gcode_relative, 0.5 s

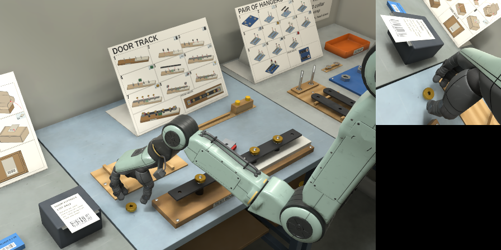R 533 302 904, 0 0 -100, 76 65 -1, 42, tips 19 25 149, 31 86 150, 8 87 150, -13 49 80. Base. Camera -367 664 1812, 71 -41 -57, -48 -88 4

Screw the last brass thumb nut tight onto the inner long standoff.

G91 G1 X1.4 Y5.7 Z-9.4 A0.1 B-0.1 C12.5 S42.6
